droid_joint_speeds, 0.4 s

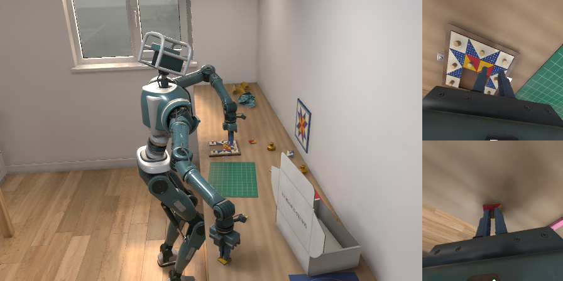R joints 114 111 -126 38 -85 75 -100, 45 -806 23, -1 0 -100, 50 -87 0, 10. L joints 102 13 -117 103 -83 64 79, 391 13 71, 0 0 -100, -11 -99 0, 24. Torso joints 399. Base. Camera -320 -1814 1026, 28 86 -44, 95 -32 -3

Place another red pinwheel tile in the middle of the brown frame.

[-0.26, 0.05, 0.33, 0.17, -0.05, 0.09, 0.08, 1.00, -0.12, 0.05, 0.01, -0.77, 0.22, 0.12, -0.68, 0.78, -0.001, 0.000, 0.000, 0.000]
